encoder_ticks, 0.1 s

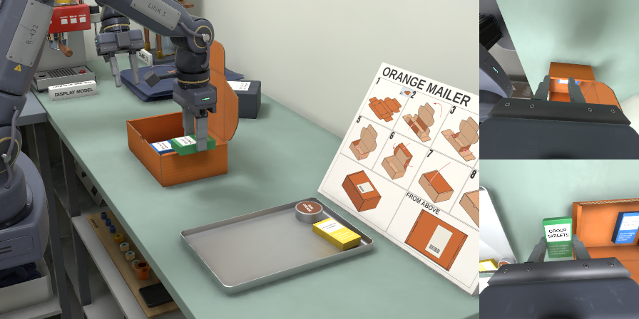R joints -31 34 -27 96 -6 57 10, 478 -155 116, 0 0 -100, -3 100 0, 49. L joints 14 21 11 99 1 61 -95, 448 201 150, 0 -42 -91, 100 0 0, 35. Torso joints 462. Base. Camera 4 -1289 625, 41 81 -41, 89 -45 0
1691,2431,1740,3136,1974,2693,2164,49,2211,2283,2170,3176,2063,2743,968,35,462,0,0,2048

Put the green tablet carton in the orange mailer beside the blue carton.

1628,2498,1745,3080,2010,2710,2240,47,2211,2283,2170,3176,2063,2743,968,35,462,0,0,2048
